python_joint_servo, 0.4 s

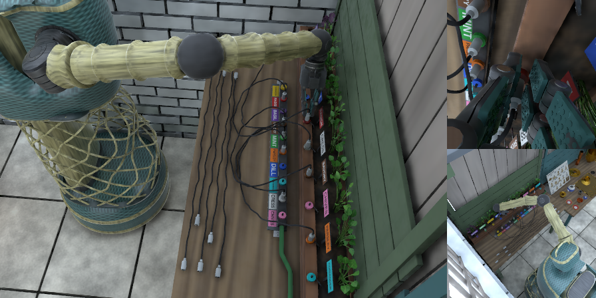R joints 114 16 48 77 105 84 -40, 883 -161 137, -1 -43 -90, 100 -3 0, 13. Torso joints 598. Base. Camera 649 -1118 1246, -3 57 -82, 100 6 0
arm.servo_j([1.990, 0.286, 0.834, 1.339, 1.841, 1.468, -0.690])
arm.gripper.move(0.013)
torso.move(0.598)
base.move(0.000, 0.000, 0.000)

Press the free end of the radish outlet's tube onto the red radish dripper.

arm.servo_j([1.971, 0.300, 0.838, 1.338, 1.847, 1.443, -0.697])
arm.gripper.move(0.000)
torso.move(0.596)
